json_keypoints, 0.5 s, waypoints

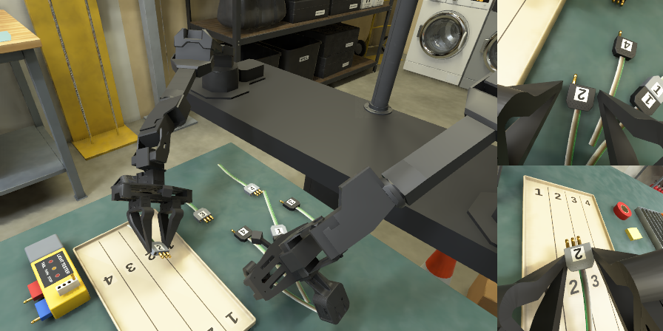R 625 18 55, 47 62 -63, 83 -7 55, 31. L 507 157 12, 3 -54 -84, -100 -6 1, 46. Camera 790 403 518, -57 -57 -59, -71 70 2
{"right": {"points": [569.1, -56.5, 130.6, 603.6, 19.8, 40.9, 646.3, 16.4, 69.2]}, "left": {"points": [503.6, 222.0, 112.5, 474.2, 154.6, 12.2, 539.7, 158.8, 11.6]}}

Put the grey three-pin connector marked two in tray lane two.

{"right": {"points": [570.7, -53.6, 105.7, 606.4, 21.7, 16.9, 641.6, 19.1, 38.5]}, "left": {"points": [502.6, 230.9, 158.4, 472.5, 164.0, 57.9, 538.5, 168.5, 56.9]}}
